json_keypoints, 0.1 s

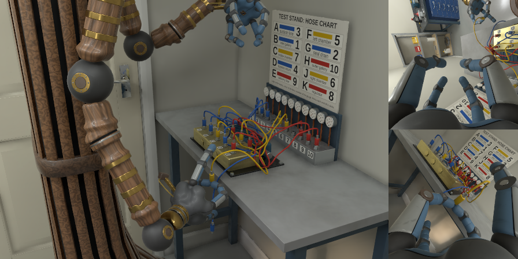R 260 -224 867, 81 58 3, 58 -81 0, 0, tips 0 -10 161, 116 0 177, 0 9 161, -115 0 177. L 473 -62 1267, -22 -80 -56, -57 57 -59, 52, tips 0 36 179, 36 0 179, 0 -36 179, -36 0 179. Camera -202 -1204 1485, 35 86 -38, 92 -39 -3
{"right": {"points": [162.0, -294.0, 863.0, 253.9, -216.3, 867.0, 265.5, -232.6, 867.1], "thumb": [0.0, -9.5, 161.5], "index": [115.8, 0.1, 177.0], "middle": [0.0, 9.2, 161.4], "ring": [-115.5, 0.0, 177.0]}, "left": {"points": [499.6, 34.4, 1333.4, 451.9, -41.1, 1245.4, 493.5, -82.3, 1288.1], "thumb": [0.0, 36.1, 178.6], "index": [36.2, -0.3, 178.8], "middle": [0.3, -35.9, 178.7], "ring": [-35.7, 0.1, 179.0]}}

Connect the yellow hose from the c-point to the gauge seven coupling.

{"right": {"points": [162.1, -293.9, 864.2, 254.1, -216.3, 868.3, 265.7, -232.6, 868.3], "thumb": [0.0, -2.4, 155.9], "index": [115.5, 0.2, 177.2], "middle": [0.0, -1.7, 152.9], "ring": [-115.1, 0.0, 177.1]}, "left": {"points": [499.3, 34.6, 1334.2, 451.7, -41.0, 1246.3, 493.2, -82.0, 1288.8], "thumb": [0.0, 36.6, 178.6], "index": [36.1, -0.2, 179.0], "middle": [0.0, -36.3, 179.0], "ring": [-36.3, 0.1, 178.9]}}
